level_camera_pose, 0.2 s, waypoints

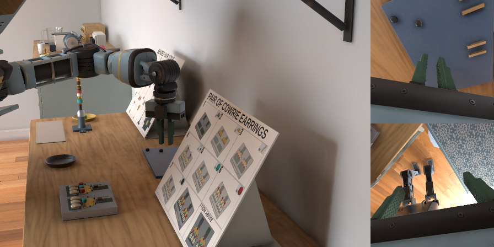R -459 278 1005, 0 100 0, -25 0 -97, 110. L -66 466 1559, -1 100 0, 94 0 -35, 19. Base. Camera 530, 0 26 97, 100 2 0
R385569501500600500475500403110 L483616640499600500594500465019 B500500500

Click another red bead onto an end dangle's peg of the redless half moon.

L492618653499600500600501492019
